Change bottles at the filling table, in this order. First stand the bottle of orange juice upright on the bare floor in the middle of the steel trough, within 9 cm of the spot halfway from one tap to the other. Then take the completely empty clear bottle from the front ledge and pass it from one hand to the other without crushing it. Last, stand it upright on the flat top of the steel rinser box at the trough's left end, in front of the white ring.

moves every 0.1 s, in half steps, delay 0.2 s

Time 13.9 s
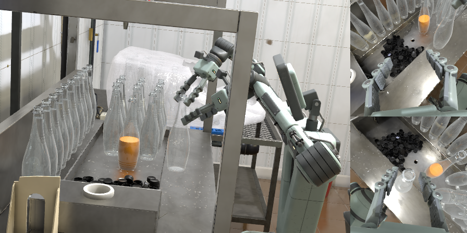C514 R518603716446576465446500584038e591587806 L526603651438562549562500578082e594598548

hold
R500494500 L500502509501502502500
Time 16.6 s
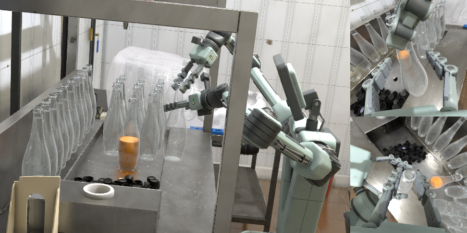C514 R514589703449577461439500579032e582578795 L513608703443537573579500561082e562586574

hold
hold
hold
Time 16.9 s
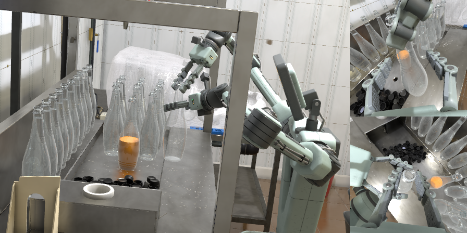C514 R514589703449577461439500579032e582578795 L513608703443537573579500561082e562586574

hold
hold
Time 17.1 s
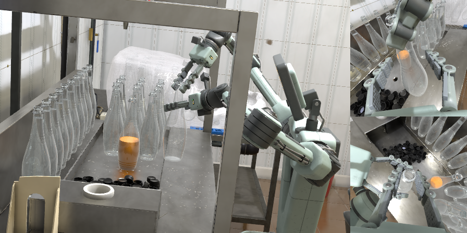C514 R514589703449577461439500579032e582578795 L513608703443537573579500561068e562586574

hold
hold
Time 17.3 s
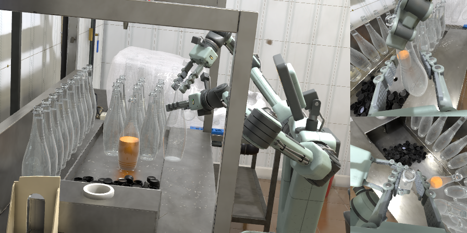C514 R514589703449577461439500579032e582578795 L513608703443537573579500561045e562586574

hold
R500500500500500500526
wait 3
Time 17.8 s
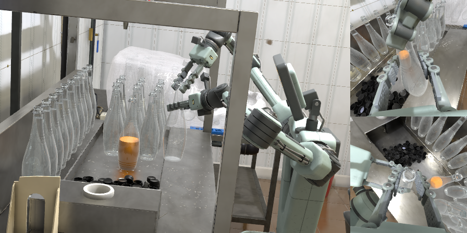C514 R514589703449577461439500579032e582578795 L513608703443537573579500561045e562586574

hold
hold
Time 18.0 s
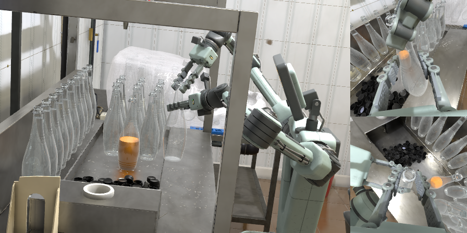C514 R514589703449577461439500579040e582578795 L513608703443537573579500561045e562586574

hold
hold
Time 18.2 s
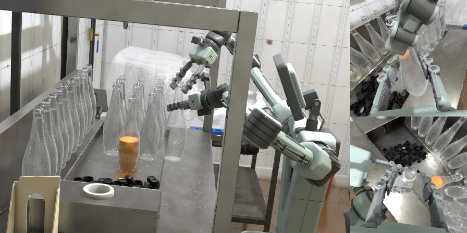C514 R514589703449577461439500579058e582578795 L513608703443537573579500561045e562586574

R504494505
R512484512
R521468523
